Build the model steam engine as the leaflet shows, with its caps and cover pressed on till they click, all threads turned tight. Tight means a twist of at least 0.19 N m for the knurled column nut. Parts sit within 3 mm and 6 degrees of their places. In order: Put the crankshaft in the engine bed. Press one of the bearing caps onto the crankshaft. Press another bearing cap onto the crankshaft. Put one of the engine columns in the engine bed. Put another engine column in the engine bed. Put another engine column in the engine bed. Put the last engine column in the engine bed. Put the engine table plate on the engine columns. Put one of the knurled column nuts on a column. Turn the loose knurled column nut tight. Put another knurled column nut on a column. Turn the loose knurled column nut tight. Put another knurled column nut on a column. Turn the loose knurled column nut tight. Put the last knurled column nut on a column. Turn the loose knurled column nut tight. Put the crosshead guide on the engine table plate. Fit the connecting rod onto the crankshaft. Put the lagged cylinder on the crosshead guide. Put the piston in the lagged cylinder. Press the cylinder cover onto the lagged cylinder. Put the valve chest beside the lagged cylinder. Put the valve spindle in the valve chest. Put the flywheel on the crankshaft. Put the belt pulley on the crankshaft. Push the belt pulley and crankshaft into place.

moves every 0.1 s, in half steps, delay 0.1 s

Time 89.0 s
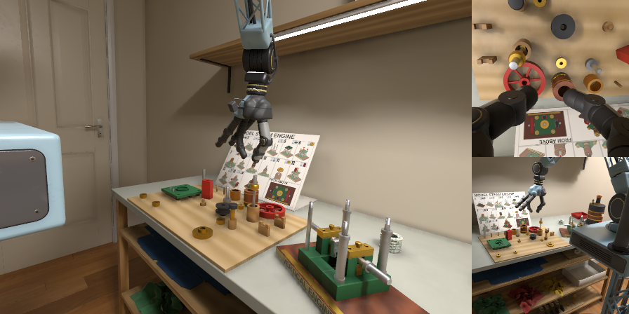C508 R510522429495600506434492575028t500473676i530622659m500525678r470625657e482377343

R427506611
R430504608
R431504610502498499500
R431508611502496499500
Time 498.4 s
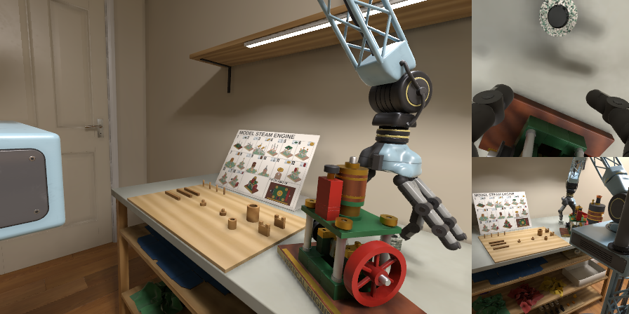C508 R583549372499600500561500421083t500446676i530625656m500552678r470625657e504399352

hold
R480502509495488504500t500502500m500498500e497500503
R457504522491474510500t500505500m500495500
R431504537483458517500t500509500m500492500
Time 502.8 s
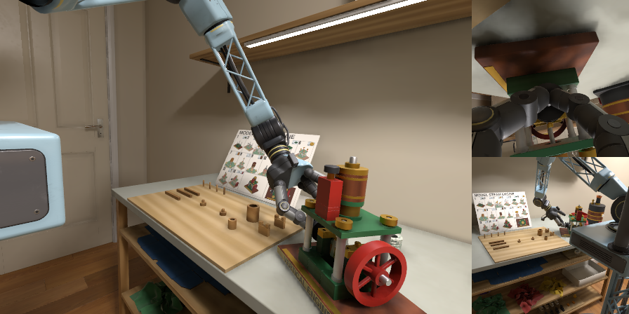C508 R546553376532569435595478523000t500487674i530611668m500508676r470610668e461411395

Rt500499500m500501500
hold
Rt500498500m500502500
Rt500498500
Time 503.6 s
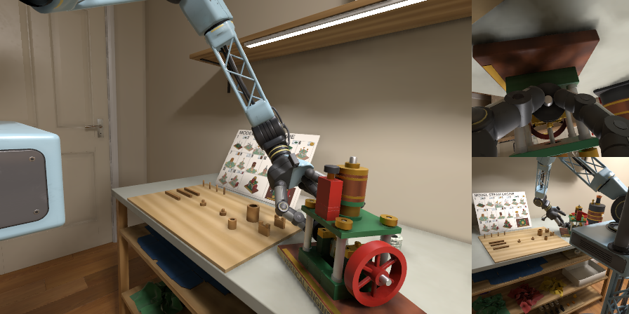C508 R547553376532569435595478523014t500479675i530612667m500517677r470613667e462411395

Rt500492501i500509493m500502501r500508493
Rt500500501i500506495r500505496
Rt500504500r500503497
Ri500502498r500502498
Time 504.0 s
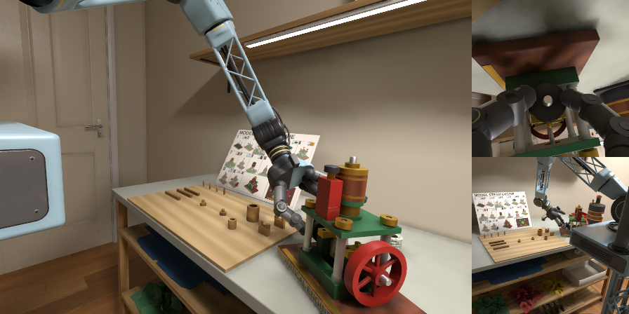C508 R547553375532569435595478523026t500472676i530623658m500522678r470623658e462411395

hold
R498500507t500497500m500504500
R495500521t500493500m500508500
R494500532507506502500t500490500m500511500
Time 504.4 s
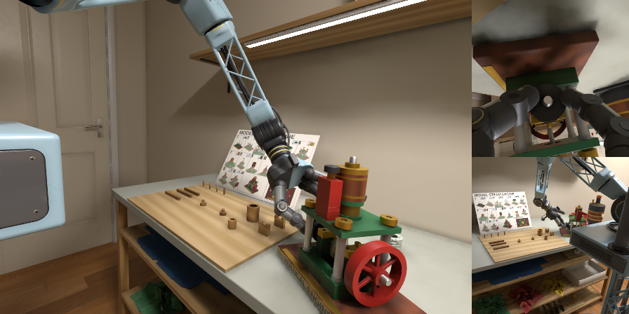C508 R546553377532569435595478523026t500474676i530624657m500523678r470624657e462411395

R498498535517516505500t500489500m500511500
R511496530526530508500t500488500m500511500
R526498525535546509500m500509500
R542500511541556507500
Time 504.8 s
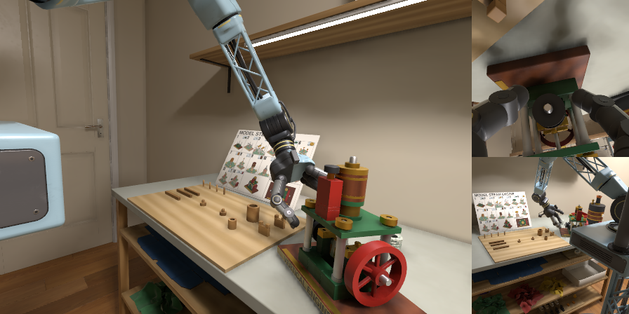C508 R547553384520578441598479505052t500462676i530624657m500537678r470624657e467409392

R558498490542562504500
R569498473540564500500m500501500
R577502460541560496500t500499500
R576504450542556493500e583472398
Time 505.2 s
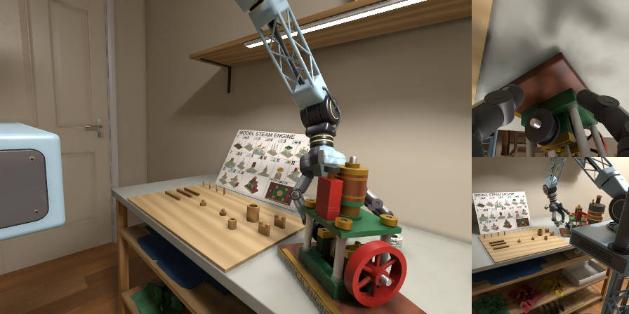C508 R559553382497593462589486457059t500458676i530624657m500540678r470624657e486405378

R573500442543550489500e572464392
R570500439541546485500e554466400
R557500450533536486500e536472421
R538500463524526489500
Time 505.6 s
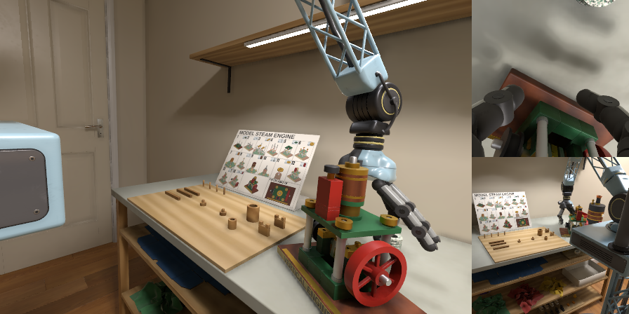C508 R574554371496600492568497426059t500458676i530624657m500540678r470624657e500399358

R520498480513514493500
R507498491
R501500502501500497500
R500500500
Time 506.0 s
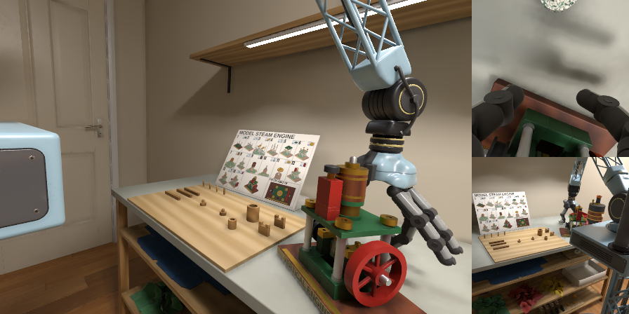C508 R577554368500600500561500421059t500458676i530624657m500540678r470624657e504397350

hold
hold
hold
R498502501
hold
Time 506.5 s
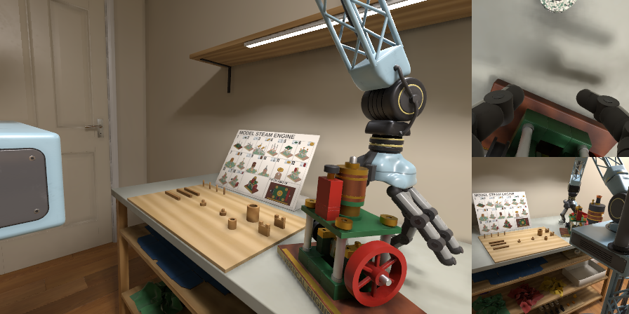C508 R577554367500600500561500421059t500458676i530624657m500540678r470624657e504397349

hold
hold
R484498514494488506500t500504500m500497500
R468498528488474513500t500507500m500493500
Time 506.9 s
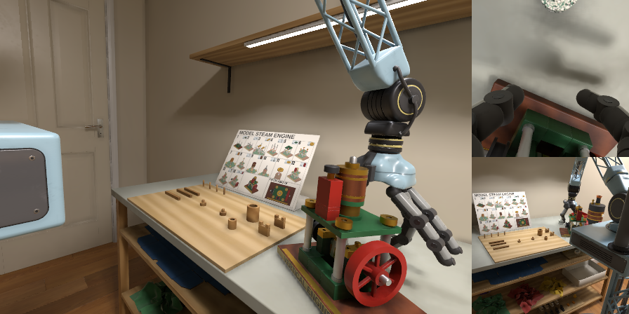C508 R577554368500600500562500421059t500458676i530624657m500540678r470624657e504397350

R447496547480460520500t500510500m500490500
R430496555474450522500t500512500m500489500
R422496562468442522500t500512500m500488500
R420498560462438520500t500505499m500494499
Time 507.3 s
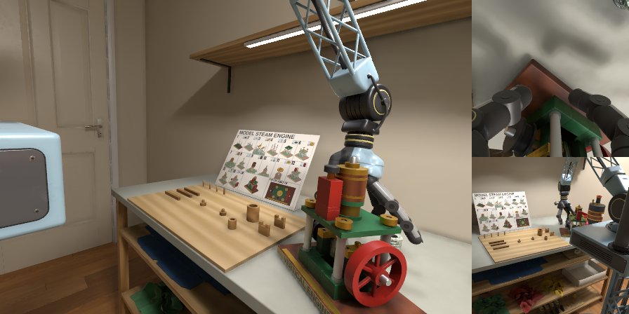C508 R564553377489598482583500444038t500469676i530624657m500529678r470624657e499400359

R423500551461434516500t500517494i500495504m500476491r500496504
R429500538462434512500t500503500i500501500m500498500r500501500
R441500514460436506500t500504500i500501500m500497500r500500501
R457502494458440500500t500513496i500496503m500484494r500497502
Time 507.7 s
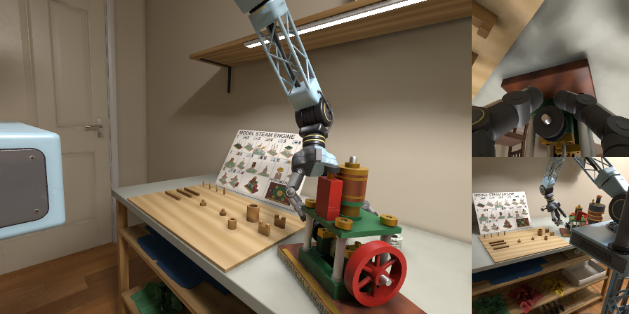C508 R549553386495588452599500489014t500479674i530623658m500516675r470624657e487406377

R477504476461452497500t500498501i500500499m500504502r500500499
R492502467469464496500i500502498r500502498
R503502461480480497500
R505500466490490497500i500503497
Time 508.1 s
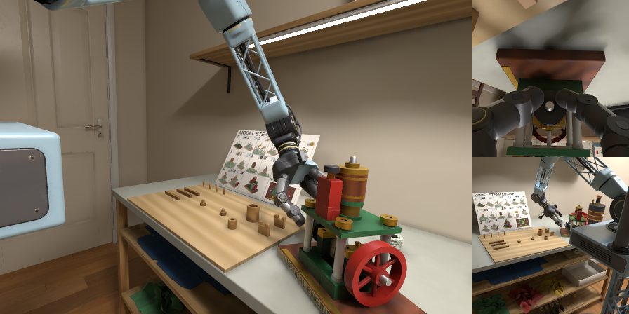C508 R545553380515573433598500522016t500479675i530620661m500519677r470624657e474411390

R505500479i500505496
R502500493
Ri500505496
Ri500504496
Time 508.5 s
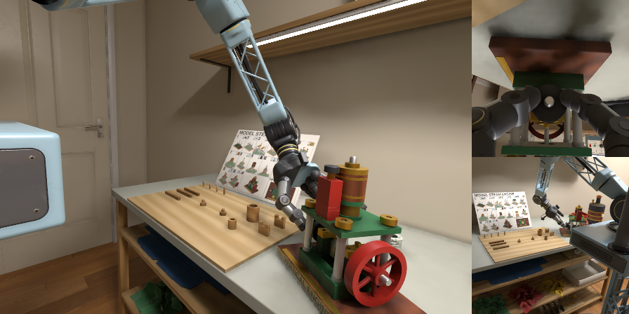C508 R546553377518571432597499524022t500477676i530622659m500521678r470625657e472411391

Ri500502498
hold
hold
R501498497
hold
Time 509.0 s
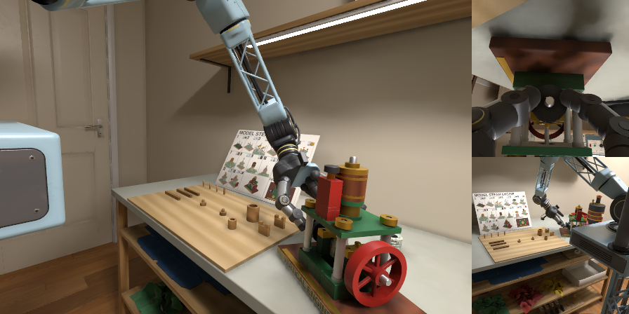C508 R546553377518571432597499524022t500477676i530625656m500521678r470625657e472411391

hold
hold
R500500494t500501500m500499500
R502500489498502501500t500504500m500495500
R503500490
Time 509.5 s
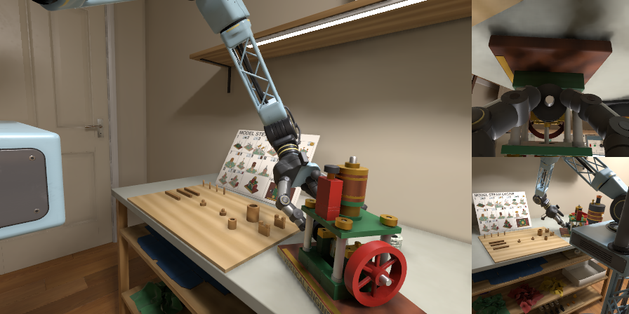C508 R546553376518571432597499524022t500477676i530625656m500521678r470625657e472411391

Rt500504500m500495500
R499500498t500504500m500495500
Rt500499500m500495500
Rm500499500
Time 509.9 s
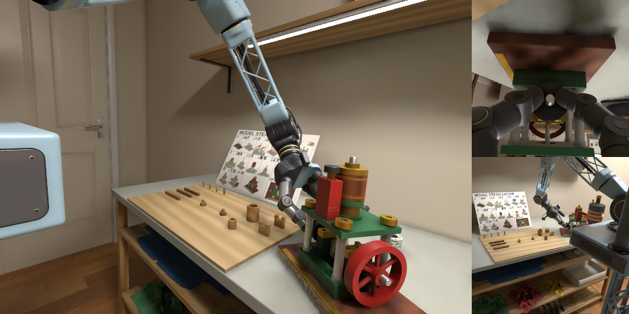C508 R546553375517570431597500523012t500480676i530625656m500516678r470625657e473411391

Rt500504498i500498502m500494497r500498502
Rt500510497i500493506m500489495r500494505
Rt500513496i500493506m500484493r500493506
Rt500511496i500493506m500487494r500492506
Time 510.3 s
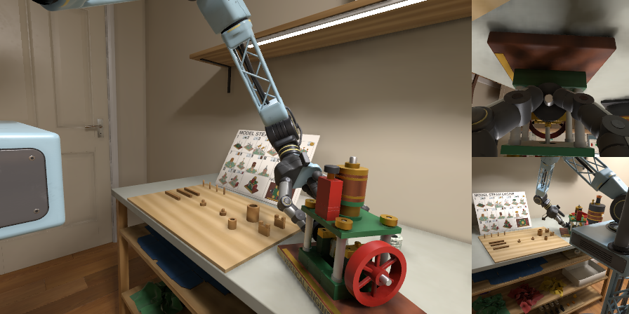C508 R546553375517570431597500523010t500480676i530623659m500513677r470622659e473411391

Rt500512495i500492506m500485493r500492506
Ri500492506r500492506
Ri500492506r500492505
Ri500492505m500486494r500492505
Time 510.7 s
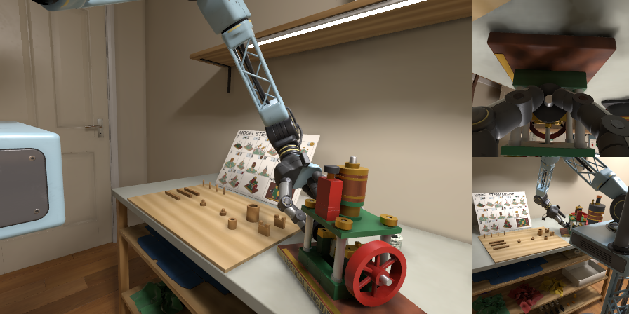C508 R546553375517571431597500523009t500480676i530613666m500512677r470613666e473411391

Rr500492505
Ri500497502r500492505
Ri500496502r500492504
R502498499r500494503
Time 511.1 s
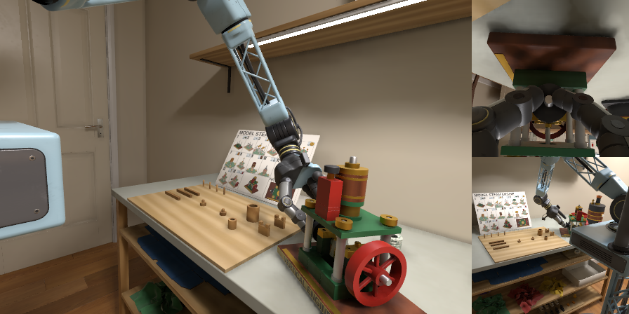C508 R546553375516571431597500523009t500480676i530606671m500512677r470603672e473411391

Ri500497501r500495502
Ri500497501r500496502
R500498500i500496502
Ri500495502
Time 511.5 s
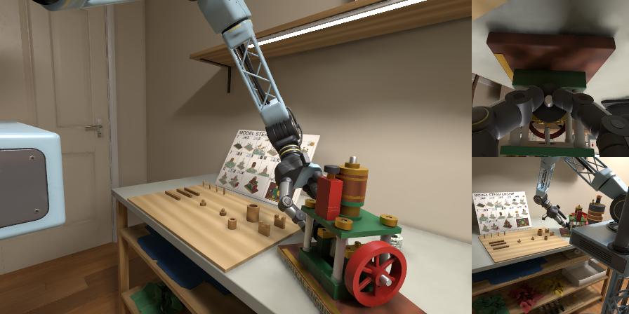C508 R547553375516571431597500523009t500480676i530601673m500512677r470596676e473411391

Ri500495502
hold
Ri500498501
hold
hold
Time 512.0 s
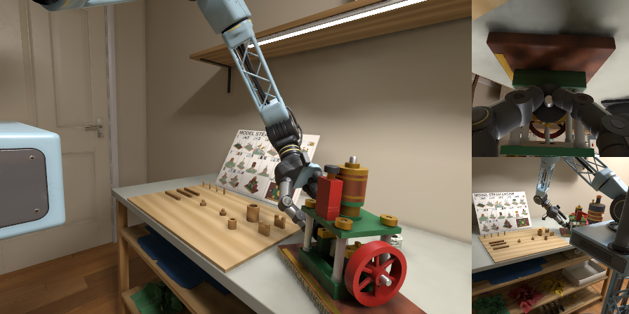C508 R547553375517571431597500523009t500480676i530595676m500512677r470595677e473411391

R500498500502498493500
R500498500504498488500
R500498500504500482500
R500498500505500479500
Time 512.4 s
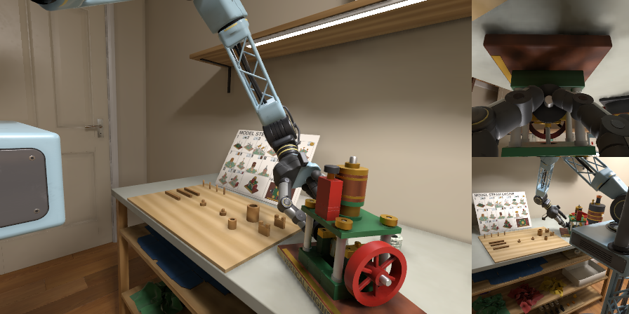C508 R547553375521571433597493523009t500480676i530594676m500512677r470595677e471411391

R500498500505498477500
R500498500503498480500
R502498499502498487500
R502498499501498496500e496498499
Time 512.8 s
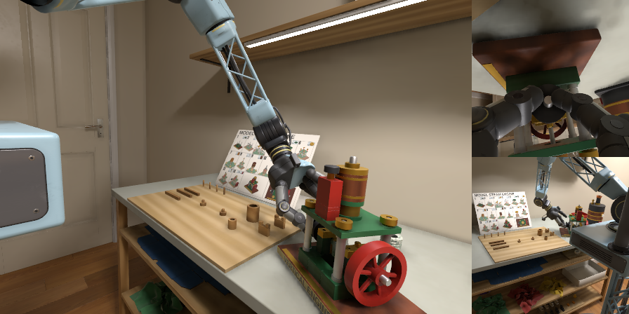C508 R547553375531569435595478523008t500480676i530594676m500511676r470594677e463411395

hold
hold
Rt500513495i500501500
Rt500509496i500508496m500494497r500508496
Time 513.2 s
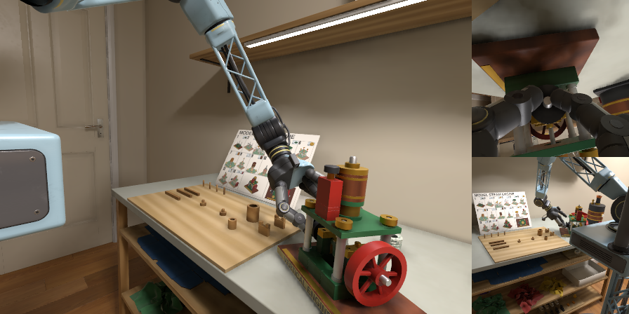C508 R547553375532569435595477523008t500479676i530594676m500510676r470594677e462411395

Rt500502498i500518490m500504500r500518490
Rt500498500i500522486m500511502r500521487
Rt500497500i500520486m500512502r500519487
R500500500i500514489r500514489
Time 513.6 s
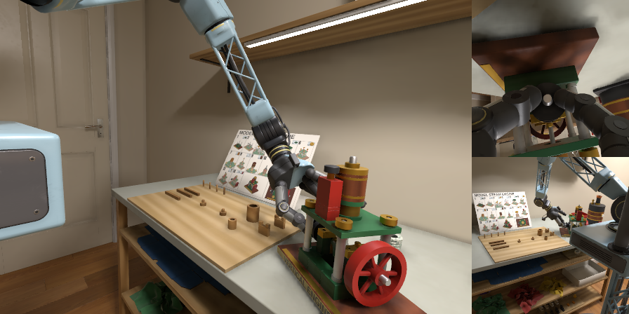C508 R547553375532569435595477523016t500477676i530614666m500516677r470613666e462411395

Rm500504501r500509493
Rr500505496
Rm500499500
Rm500499500
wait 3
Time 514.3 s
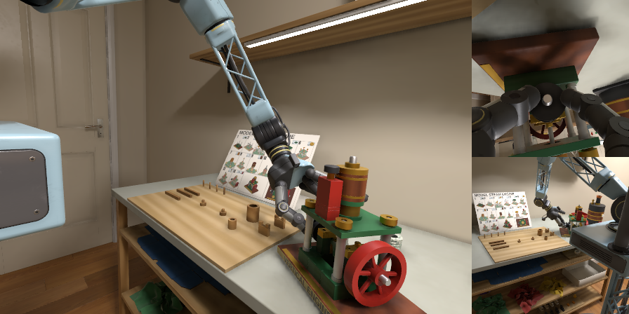C508 R547553375532569435595478523022t500476676i530624657m500522678r470625657e462411395

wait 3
R496500514t500497500m500503500
R493500528503504501500t500493500m500507500
R494500538511514502500t500490500m500510500
R504498535521526505500t500489500m500511500
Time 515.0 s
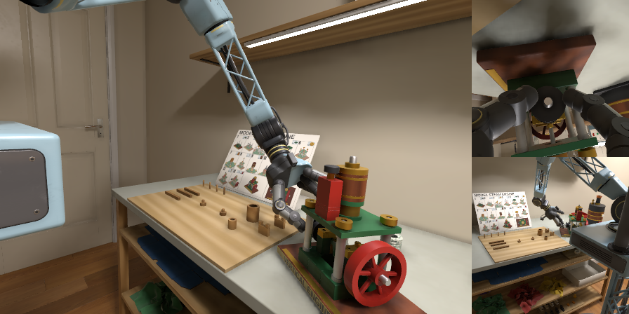C508 R546553379530570435595478521031t500472676i530624657m500526678r470625657e462411395

R518494532532540508500t500488500m500512500
R530494525541550507500t500490500m500510500
R548494504543558506500m500506500
R564494484544562504500
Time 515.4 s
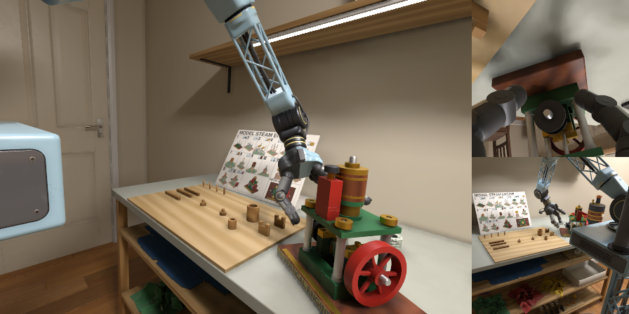C508 R550552386510585448597480486056t500460676i530624657m500539678r470625657e474407387

R572498464542558500500
R576500452543554495500e574474414
R574502446542550492500e566474411
R572504440540548488500
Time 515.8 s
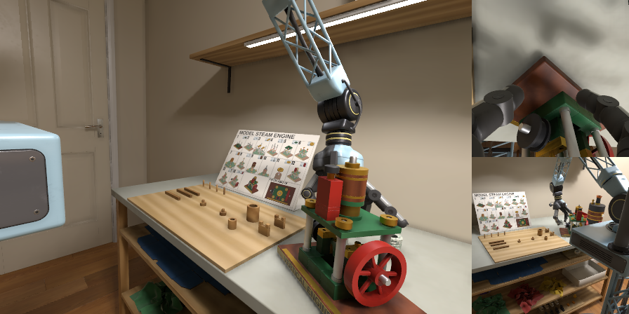C508 R564553379494597475582490444059t500458676i530624657m500540678r470625657e491402370

R564506441536542487500
R551504452528532488500
R534504469518522490500
R514502486
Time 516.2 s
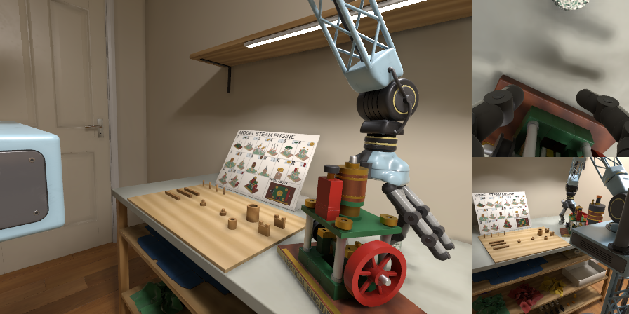C508 R577554369499600498563499422059t500458676i530624657m500540678r470625657e502398353

R502500495
hold
hold
R483498512494488508500t500503500m500497500
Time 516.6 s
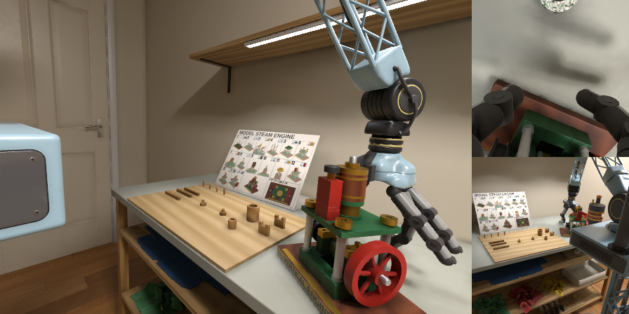C508 R578554368500600500561500421059t500458676i530624657m500540678r470625657e503397350

R466496529488476515500t500507500m500493500
R447496547480460520500t500510500m500490500
R431496556472448523500t500512500m500489500
R421496560467440520500t500512500m500489500
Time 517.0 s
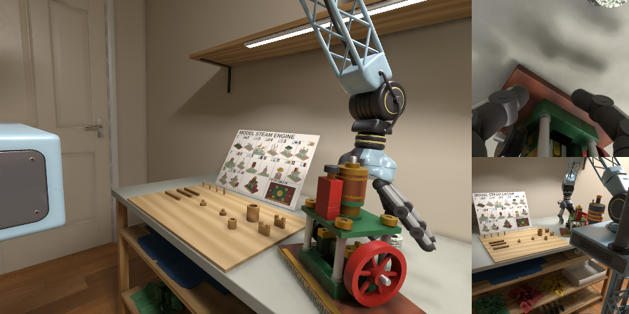C508 R569553374490599489577500436045t500465676i530624657m500533678r470625657e501399356

R418498557464434519500t500504499m500494499r500499501
R420500550463432515500t500516495i500496504m500476492r500497503
R429502538463432509500t500503500i500501500m500498500r500499500
R442504516459436504500t500504499i500500501m500496499
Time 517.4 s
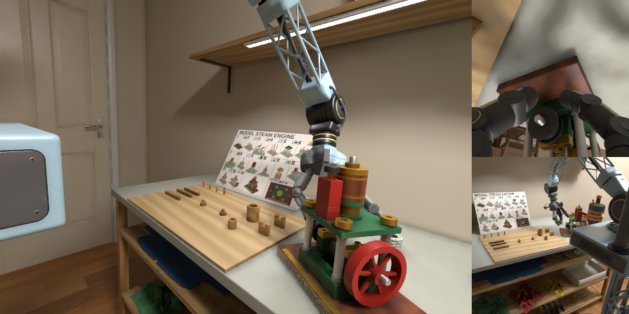C508 R552553385492591459598500479015t500477674i530623658m500515675r470623658e491404373

R457502494456442501500t500514495i500498502m500482493r500498502
R476504475459454498500t500499501i500501499m500504502r500502498
R492502465467466497500
R503500461480480497500r500501499
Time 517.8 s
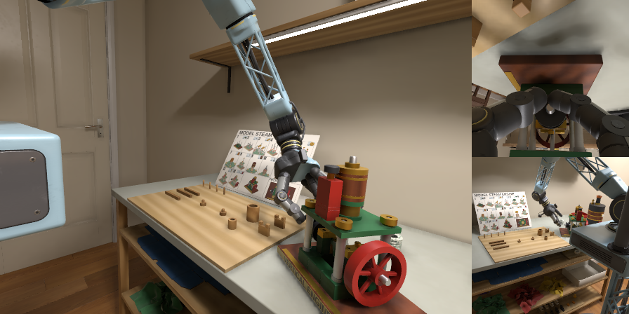C508 R545553382512575435598500518006t500482673i530624658m500512675r470623659e476410388

R505500466490492497500
R505500479i500502498r500503497
Rr500504497
hold
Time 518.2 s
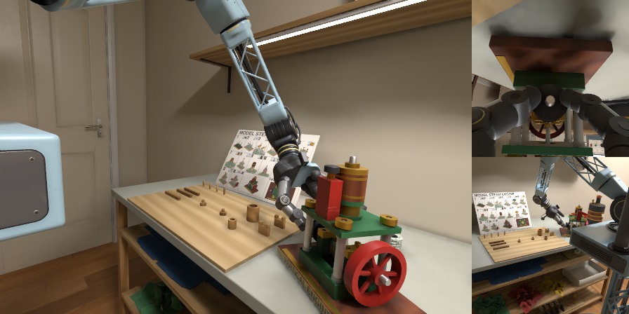C508 R546553376517571431597499524021t500477675i530623658m500521678r470622660e472411391

Rr500503497
Rt500501500i500502498m500499500
R502500493t500504500m500495500
R502500489
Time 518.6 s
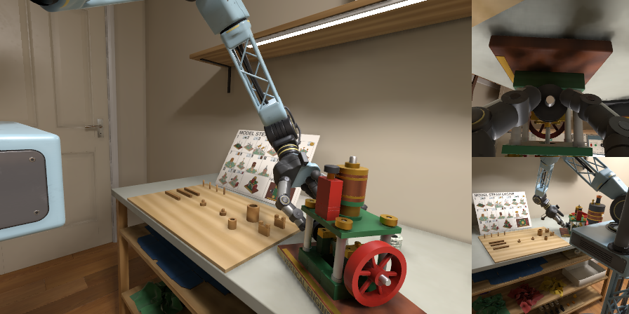C508 R546553376517571431597499524020t500477675i530623659m500521678r470625657e472412391

R503500490t500504500m500495500
R502500495t500504500m500495500
Rt500499500m500495500
Rm500495500
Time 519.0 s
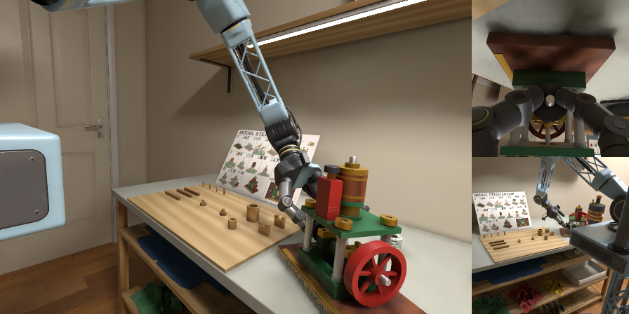C508 R546553375517571431597499524012t500480676i530622659m500515678r470625657e473411391

Rt500504499i500502498m500495498r500498501
Rt500510497i500498501m500489495r500493506
Rt500514495i500494505m500485492r500493506
Ri500492506r500492506
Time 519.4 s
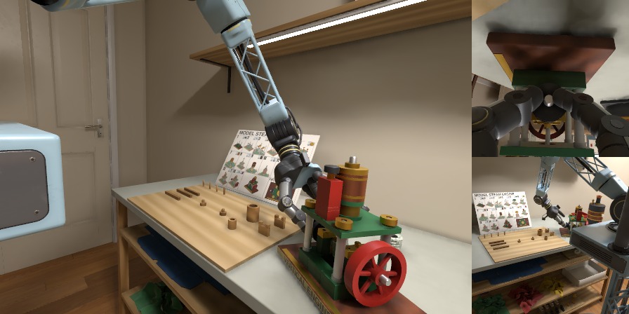C508 R547553375517571431597499524009t500480676i530618662m500512677r470621660e473411391

Ri500494504r500492506
Ri500496503r500492506
R500498500499500503500i500499500r500492505
R500498500499500504500i500501499r500492505
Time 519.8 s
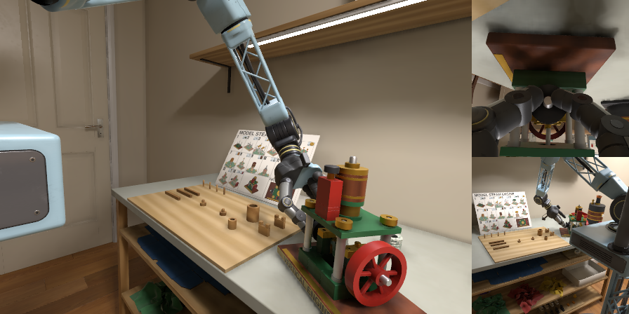C508 R546553375517571431597500523008t500480676i530607671m500511676r470611667e473411390

R497498499498498505500r500492505
R497498499498498505500i500495503r500492505
R497498499498500505500r500491504
R497498499498500505500
